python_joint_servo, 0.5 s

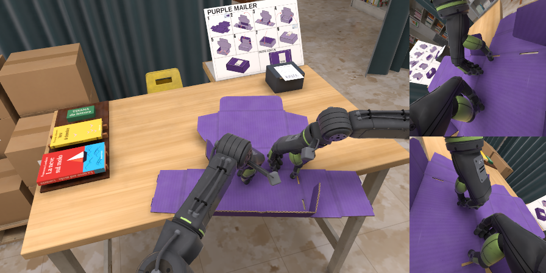R joints 90 7 -85 85 68 -68 43, 499 116 818, -5 -1 -100, 78 62 -4, 35, tips 15 19 124, 21 69 125, 4 70 124, -12 70 121, -27 77 109. L joints 75 59 -66 107 81 -67 -11, 504 225 814, 13 14 -98, -60 80 3, 0, tips 9 -44 122, 20 -37 120, 5 -51 124, -12 -47 120, -28 -52 108. Torso joints 227. Base. Camera -29 443 1461, 75 -15 -64, -24 -97 -6
right.servo_j([1.576, 0.125, -1.479, 1.482, 1.188, -1.194, 0.751])
right.gripper.move(0.035)
right.move_thumb(0.015, 0.019, 0.124)
right.move_index(0.021, 0.069, 0.125)
right.move_middle(0.004, 0.070, 0.124)
right.move_ring(-0.012, 0.070, 0.121)
right.move_little(-0.027, 0.077, 0.109)
left.servo_j([1.311, 1.025, -1.152, 1.859, 1.415, -1.165, -0.190])
left.gripper.move(0.000)
left.move_thumb(0.009, -0.044, 0.122)
left.move_index(0.020, -0.037, 0.120)
left.move_middle(0.005, -0.051, 0.124)
left.move_ring(-0.012, -0.047, 0.120)
left.move_little(-0.028, -0.052, 0.108)
torso.move(0.227)
base.move(0.000, 0.000, 0.000)

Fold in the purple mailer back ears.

right.servo_j([1.556, 0.116, -1.475, 1.404, 1.235, -1.164, 0.613])
right.gripper.move(0.049)
right.move_thumb(0.015, 0.018, 0.124)
right.move_index(0.020, 0.085, 0.127)
right.move_middle(0.004, 0.081, 0.127)
right.move_ring(-0.013, 0.075, 0.122)
right.move_little(-0.028, 0.078, 0.109)
left.servo_j([1.301, 1.020, -1.167, 1.870, 1.362, -1.167, -0.107])
left.move_thumb(0.018, -0.068, 0.110)
left.move_index(0.020, -0.034, 0.118)
left.move_middle(0.005, -0.042, 0.121)
torso.move(0.226)
base.move(0.000, 0.000, 0.001)
